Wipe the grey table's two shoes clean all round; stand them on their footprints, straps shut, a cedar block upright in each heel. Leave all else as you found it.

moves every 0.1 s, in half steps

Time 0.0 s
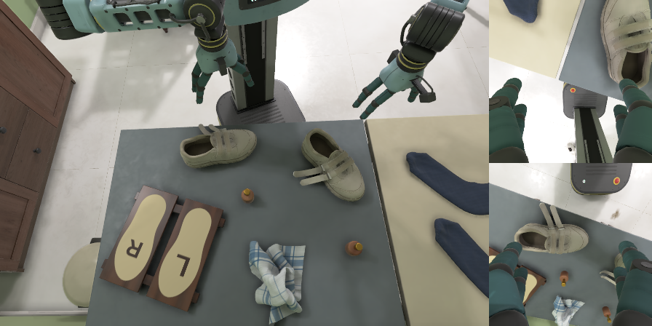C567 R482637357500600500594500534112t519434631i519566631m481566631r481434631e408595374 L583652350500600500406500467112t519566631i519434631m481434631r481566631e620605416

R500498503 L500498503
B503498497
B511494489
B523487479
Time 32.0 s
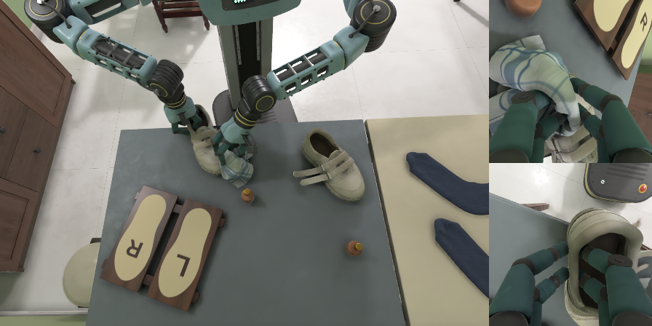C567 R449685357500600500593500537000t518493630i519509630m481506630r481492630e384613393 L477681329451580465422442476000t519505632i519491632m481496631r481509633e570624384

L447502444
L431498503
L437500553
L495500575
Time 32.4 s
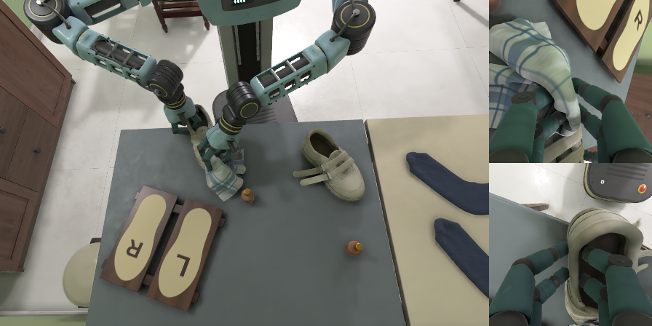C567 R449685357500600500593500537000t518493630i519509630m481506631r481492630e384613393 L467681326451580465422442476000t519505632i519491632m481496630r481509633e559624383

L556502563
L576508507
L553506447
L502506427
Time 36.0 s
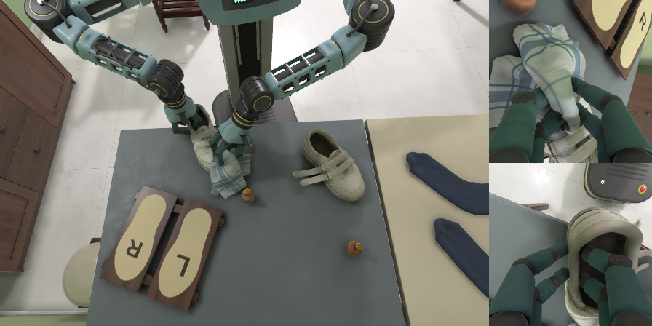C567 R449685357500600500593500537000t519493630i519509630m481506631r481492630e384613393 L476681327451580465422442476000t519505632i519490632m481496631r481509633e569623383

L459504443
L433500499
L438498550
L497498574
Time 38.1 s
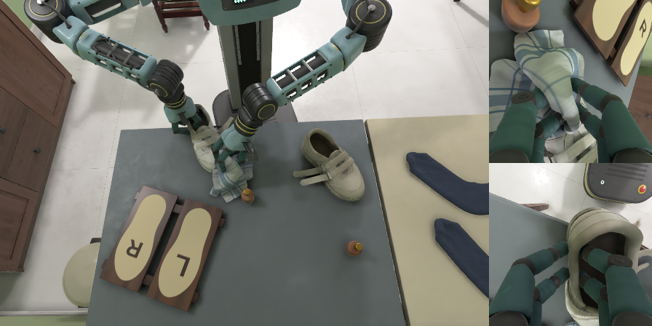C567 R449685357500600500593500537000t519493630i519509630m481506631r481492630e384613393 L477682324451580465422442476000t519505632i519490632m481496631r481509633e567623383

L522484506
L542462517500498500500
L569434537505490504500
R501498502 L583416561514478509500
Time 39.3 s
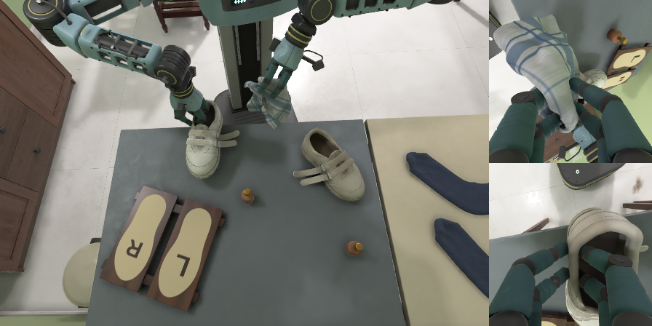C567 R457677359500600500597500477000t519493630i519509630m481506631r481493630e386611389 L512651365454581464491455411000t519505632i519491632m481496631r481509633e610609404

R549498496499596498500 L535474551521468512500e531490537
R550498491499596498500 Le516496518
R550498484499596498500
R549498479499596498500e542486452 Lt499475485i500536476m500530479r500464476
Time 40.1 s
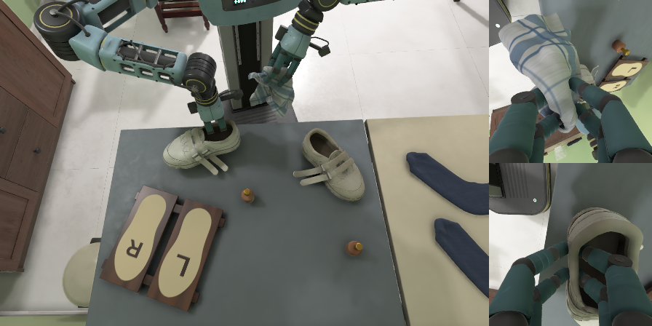C567 R471677353500600501526500403000t519493630i519509630m481507631r481493630e399607374 L515649370454582465502461408000t520504632i519490633m481496631r481509633e614608408

R523498461500596500500 Li500525487
R518498460497596500500
R510498459498596501500e524496482
R502498459498596501500e516492488
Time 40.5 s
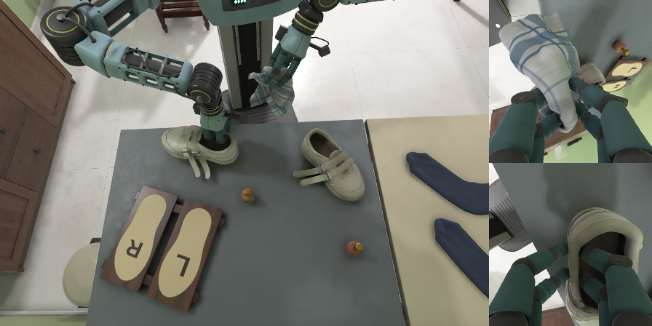C567 R475677345501600501463501407000t519493630i519509630m481507631r481493630e403607370 L515649370454582465502461408000t520504633i519490633m481496631r481509633e614608408

R492498459498596501500
R486498461498596501500
R479498464498594501500r500533477 L500498503
R472500468498590501500
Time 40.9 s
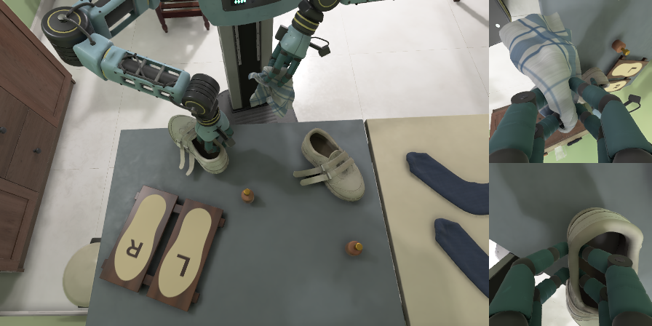C567 R473677337501600500419501441000t519493630i519509630m481506631r481493630e404607369 L515649370454582465502461408000t520504633i519490633m481496631r481509633e614608408

R478512476498576501500
R488526487500558500500
R507534500500536500500e518506487
R523532508
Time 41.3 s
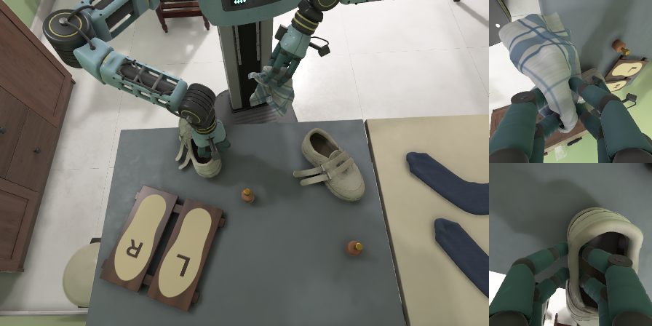C567 R471682335501600500405501470000t519493630i519509630m481506631r481493630e404608370 L515649370454582465502461408000t520504633i519490633m481496631r481509633e614608408

R531524512
R531518512
R521510509
hold
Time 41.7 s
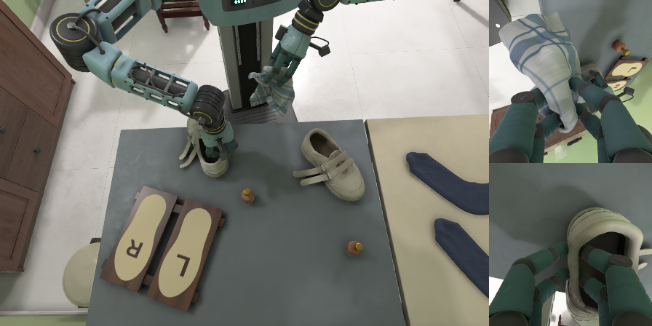C567 R476685336501600499404501471000t519493630i519509630m481506631r481493630e408609367 L515649370454582465502461408000t520504633i519490633m481496631r481509633e613608408

R502500503501500502500
hold
hold
R501498502
R501500502t500513494i500479488m500480489r500518491
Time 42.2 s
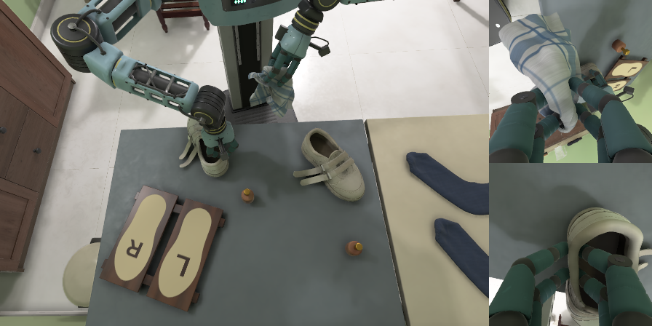C567 R476685337501600500404501471000t519493630i519509630m481506631r481493630e408609367 L515649370454582465502461408000t520504633i519490633m481496631r481509633e613608408

Rt500499500i500499500m500501500r500501500
Rt500498500i500502500m500502500r500498500
Rt500496500i500504500m500503500r500496500
Rt500490500i500510500m500511499r500490500
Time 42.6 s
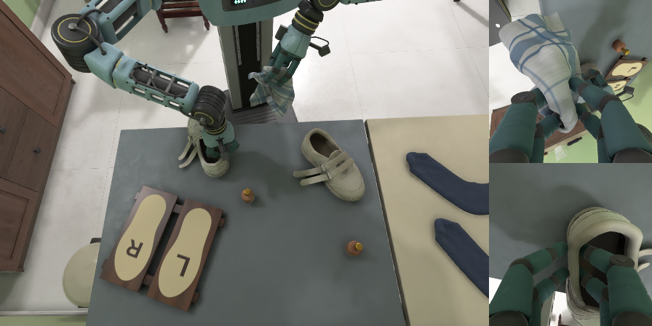C567 R476685337501600500404501471006t519490630i519512631m481510631r481490631e408609367 L515649370454582465502461408000t520504633i519490633m481496631r481509633e614608408

Rt500478500i500521500m500523499r500478500
Rt500483500i500516500m500519499r500482500
Rt500490500m500511500r500489500
hold
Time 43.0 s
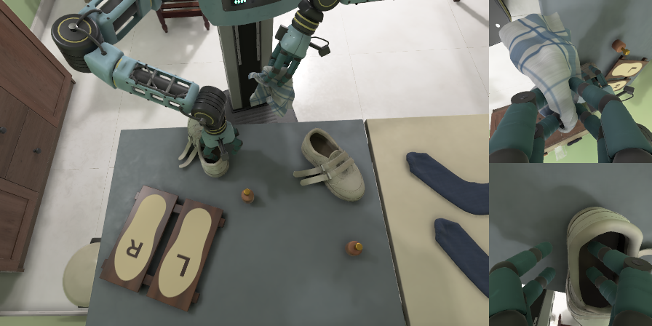C567 R476685337500600500404500471043t519471631i519529631m481529631r481471631e408609367 L515649370454582465502461408000t520504633i519490633m481496631r481509633e614608408

hold
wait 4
R500482503
R500456503
R482436496500498500500
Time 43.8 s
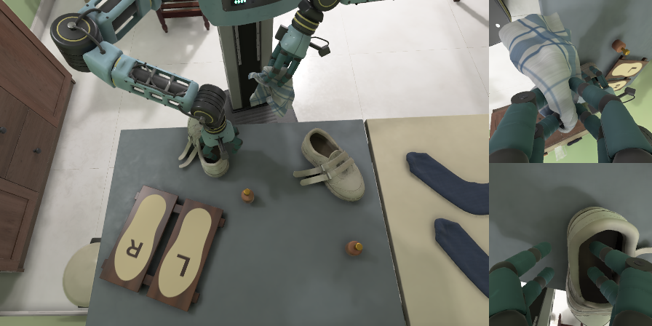C567 R476683337501600500404500471044t519470631i519530631m481530631r481471631e408608367 L515649370454582465502461408000t520504633i519490633m481496631r481509633e614608408

R448434486
R421448476501496502500
R411470473501496502500
R428488478500496503500
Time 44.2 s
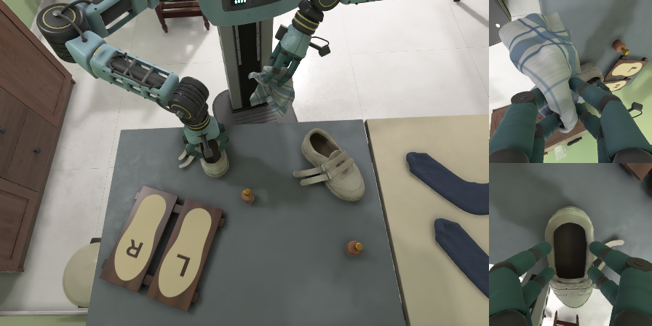C567 R466673333501600500405501469044t519470631i519530631m481530631r481471631e401607372 L515649370454582465502461408000t520504633i519490633m481496631r481509633e614608408

hold
hold
R498498501
hold
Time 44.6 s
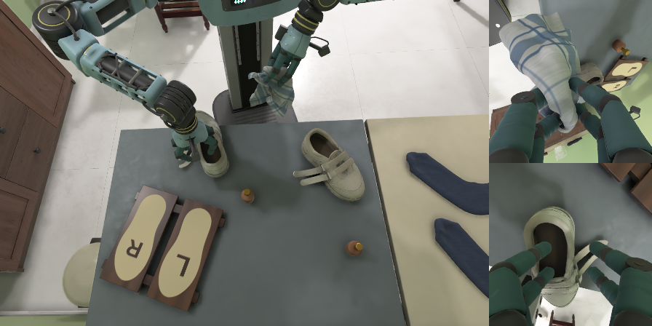C567 R460673331500600500405500468044t519470631i519530631m481530631r481471631e398607375 L515649370454582465502461408000t520504633i519490633m481496631r481509633e614608408

hold
R498518501500498500500t500505500i500495500m500495500r500505500e503496498
R498534501e502506496
R497546500i500495500m500495500r500505500e505512494
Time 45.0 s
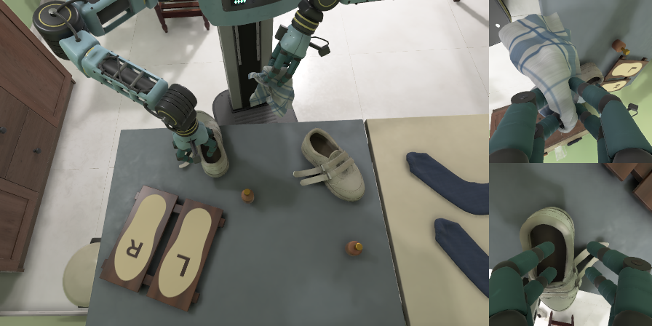C567 R460676331499600500405499468036t519474631i519526631m481526631r481474631e398607374 L515649370454582465502461408000t520504633i519490633m481496631r481509633e613609408

R498546501t500504500i500495500m500495500r500505500e504514495
R500544503t500504500i500495500m500495500r500505500e504514495
R500540503499500498500t500504500i500495500m500495500r500505500e505510496
R500528503t500504500i500495500m500495500r500505500e502508496
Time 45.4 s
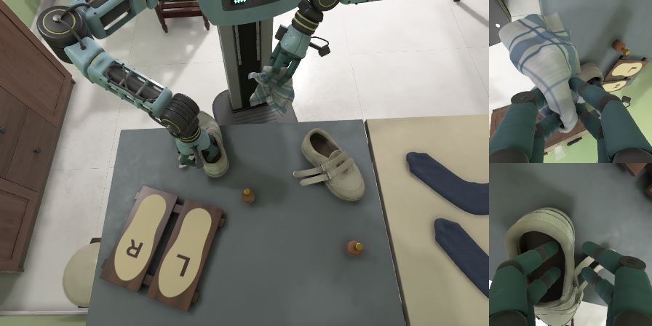C567 R460684331500600500405500468026t519479631i519521631m481521631r481480631e399609373 L515649370454582465502461408000t520504633i519490633m481496631r481509633e614608408

Rt500504500i500495500m500495500r500505500
Rt500504500i500495500m500495500r500505500
Rt500504500i500495500m500495500r500505500
Rt500504500i500495500m500495500r500505500
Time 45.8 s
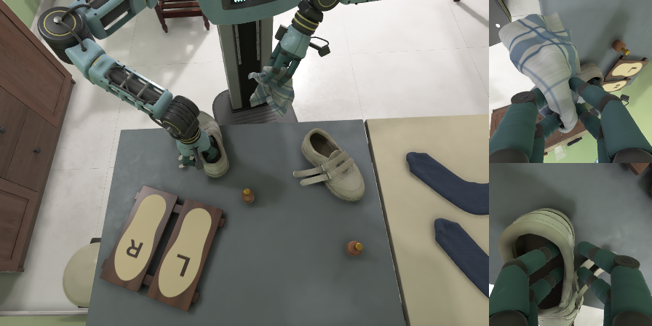C567 R460685331500600500405500468016t519484631i519515631m481515631r481486631e399610373 L515649370454582465502461408000t520504633i519490633m481496631r481509633e614608408

Rt500504500i500495500m500495500r500505500
Rt500504500i500495500m500495500r500505500
Rt500504500i500495500m500495500r500505500
Rt500504500i500495500m500495500r500505500
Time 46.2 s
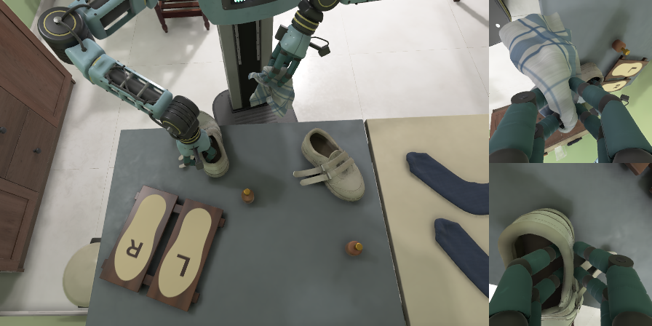C567 R460685331500600500405500468007t519488631i519511631m481511631r481490631e399610373 L515649370454582465502461408000t520504633i519490633m481496631r481509633e614608408

Rt500499500i500499500m500499500r500505500
Rt500509496i500486493m500486493r500514493
Rt500518491i500472483m500472483r500527483
Rt500525485i500463473m500463472r500536472
Ri500465474m500464473
hold
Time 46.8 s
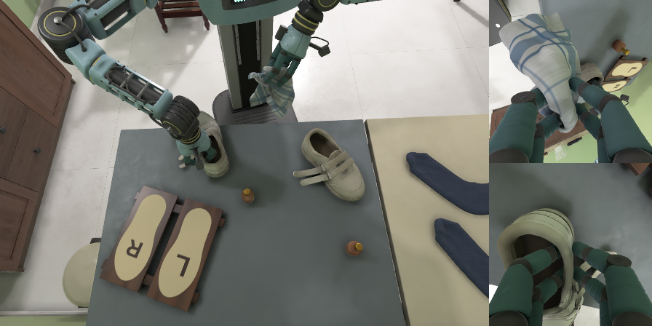C567 R460685331500600500405500468002t519490630i519508630m481508630r481493631e399610373 L515649370454582465502461408000t520504633i519490633m481496631r481509633e614608408

Rm500465474
hold
R500500503 L491508494
R500504503 L476524480500502500500
R500506503 L452546458500504500500
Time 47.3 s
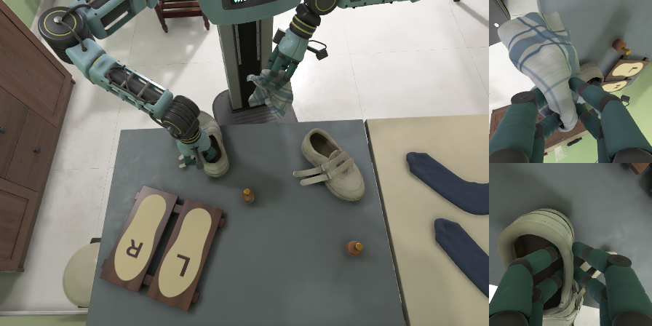C567 R460686331500600500405500468001t519490630i519508630m481508630r481493631e399610373 L512651368454582465501461408000t520504633i519490633m481496631r481509633e612609407

L428566438500508500500
L409584422500508500500t499481489i500529484m500522487r500472484
L401592414500508500500t499478487i500532480m500526483r500468480
L407594419500508500500t499476485i500536477m500529480r500465477e399544439
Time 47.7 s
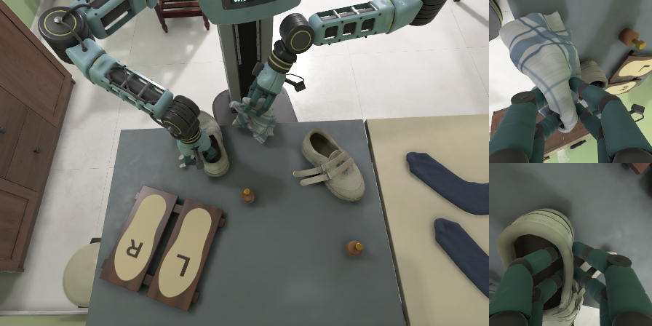C567 R460686331500600500405500468001t519490630i519508630m481508630r481493631e399610373 L500663356453582468497462407000t520504632i519490633m481496631r481509633e599615395

L421590431t499474483i500539473m500532477r500462473
L440586447498504501500t499472480i500541469m500534473r500459469
L458580459t499471479i500542467m500536471r500458467
L470568462498498501500t499471480i500542468
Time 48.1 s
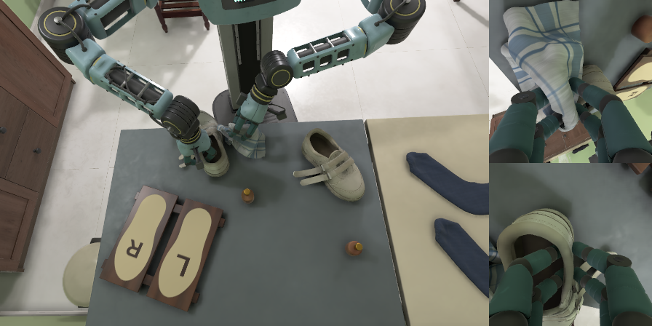C567 R460686331500600500405500468001t519490630i519508630m481508630r481493631e399610373 L488678345452582470494463407000t520504632i519490633m481496631r481509633e586623388

L480550458501494502500
L486534456509482506500
L490520463521464515500
L495510469532444521500
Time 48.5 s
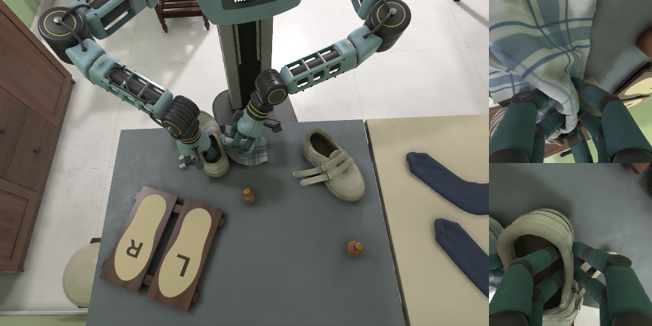C567 R460686331500600500405500468001t519490630i519508630m481508630r481493631e399610373 L485685338452582470508470405000t520504632i519490633m481496631r481509633e580627387

L497504475542428527500t499473482i500540471m500533475r500461471
L497502475545420529500t499478487i500533480m500526483r500468480
L497502475547418530500t499482491i500527486m500520489r500474486e485522503
L498502480542426527500t499480488i500531482m500524485r500470482
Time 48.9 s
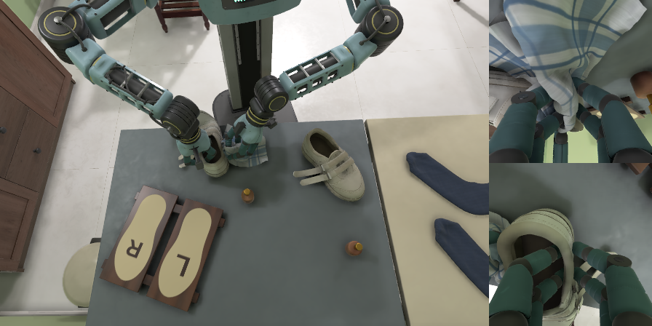C567 R460686331500600500405500468001t519491630i519508630m481508630r481493631e399610373 L485686334452582469548495412000t520504632i519490633m481496631r481509633e578632388

Rt500522487 L497502482535438524500t499477487i500534479m500527482r500467479
L496502488525456517500t499475485i500537475m500530479r500463475
Lt499473482i500540471m500533475r500461471
Lt499478487i500534479m500527482r500467479
